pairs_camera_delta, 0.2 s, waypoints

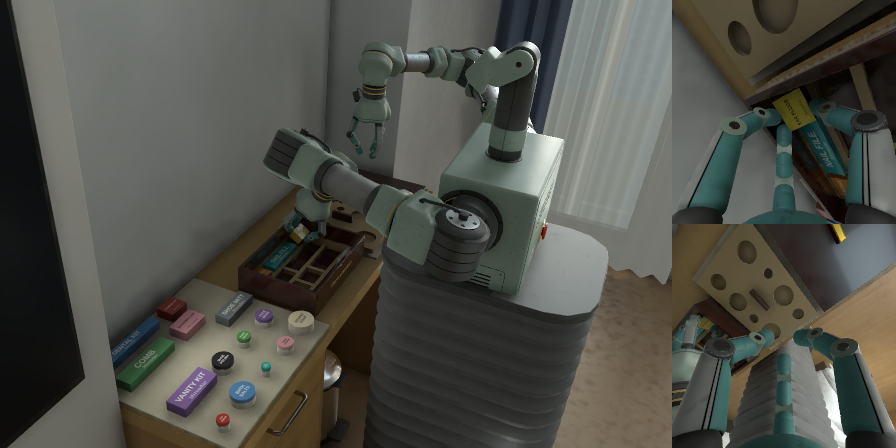R 85 -193 1765, -6 85 52, 99 9 -5, 26, tips 0 -21 147, 18 10 147, -18 10 147. L -102 8 1733, -45 55 71, 75 66 -3, 27, tips 0 40 147, 10 -6 146, -11 -6 146. Base. Camera 985, 5 -85 -52

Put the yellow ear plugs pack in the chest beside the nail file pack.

R: position x=+0 y=+0 z=+0 grip=+1 thumb thumb_x=+0 thumb_y=-1 thumb_z=+0 index index_x=+0 index_y=+0 index_z=+0 middle middle_x=+0 middle_y=+0 middle_z=+0 | L: position x=-1 y=+3 z=+6 rotation rx=+0.0 ry=+0.0 rz=+0.2 grip=-1 thumb thumb_x=+0 thumb_y=-1 thumb_z=+0 index index_x=+0 index_y=+1 index_z=+0 middle middle_x=+0 middle_y=+1 middle_z=+0 | base forward=+0 left=+0 turn_left=+0.0
